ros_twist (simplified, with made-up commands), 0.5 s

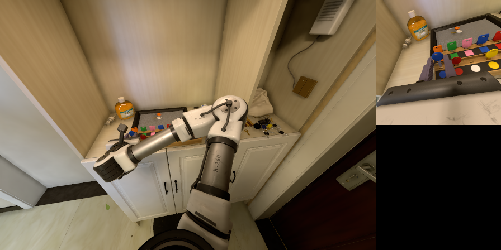R 712 143 75, 94 -3 -34, -4 -100 -2, 25. Base. Head -12 38. Camera 254 -18 460, 77 -17 -61, -21 -98 0

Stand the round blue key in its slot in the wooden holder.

twist: {linear: {x: -0.001, y: 0.000, z: -0.023}, angular: {x: 0.00, y: 0.00, z: 0.00}}
gripper: {position: 0.000}
cmd_vel: {linear: {x: 0.000, y: 0.000}, angular: {z: 0.000}}
head: {pan: 0.00, tilt: 0.00}
